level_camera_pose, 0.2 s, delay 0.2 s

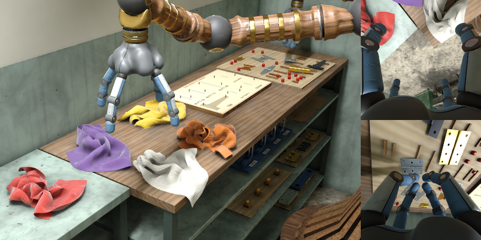R 560 643 2267, -7 99 -13, -87 -13 -48, 16, tips 0 -18 179, 18 0 179, 0 17 178, -18 0 179. L -98 486 1081, 0 100 0, 49 0 87, 195, tips 0 110 179, 110 0 179, 0 -110 179, -110 0 179. Base. Camera 746, 1 43 90, 100 -2 0
R640661817493599487413487452016t500500500i500500500m500500500r500500500 L476621520500600500549500587195t500500500i500500500m500500500r500500500 B500500500

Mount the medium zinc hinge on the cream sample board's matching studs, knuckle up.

R644670822493599488414488451015 L475621520
